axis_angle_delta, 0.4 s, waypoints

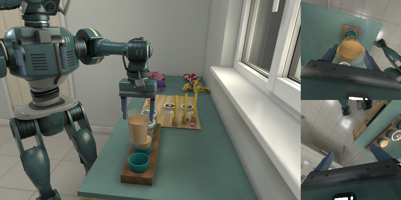R 350 -121 392, 0 0 -100, 0 100 0, 110. L 568 68 240, -1 0 -100, -80 -60 1, 77. Base. Camera 1018 -344 530, -65 67 -36, 72 70 1

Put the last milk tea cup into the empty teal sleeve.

right position: 0.0 0.0 0.0
left position: 0.1 0.1 -7.0; gripper: 6.3
base: 0.0 0.0 0.0
